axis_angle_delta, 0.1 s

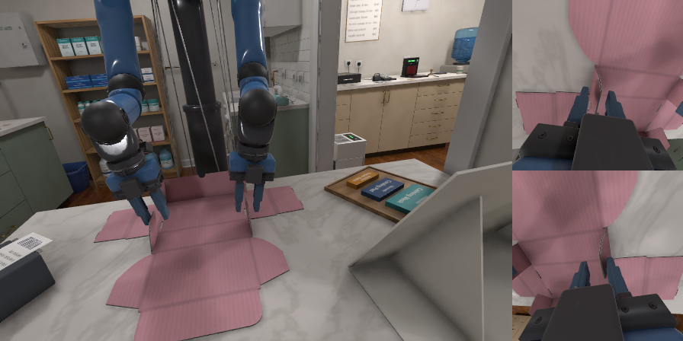R 591 -100 70, -4 17 -98, 0 -98 -17, 32. L 599 108 66, -2 -18 -98, 1 -98 18, 32. Base. Camera 1106 72 378, -91 11 -41, 16 98 -8

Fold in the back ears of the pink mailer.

right position: -0.7 -0.9 0.1; rotation: -0.88 0.47 0.04 10.6
left position: 0.7 0.8 -0.5; rotation: 0.96 0.27 -0.06 9.7
base: 0.0 0.0 0.0
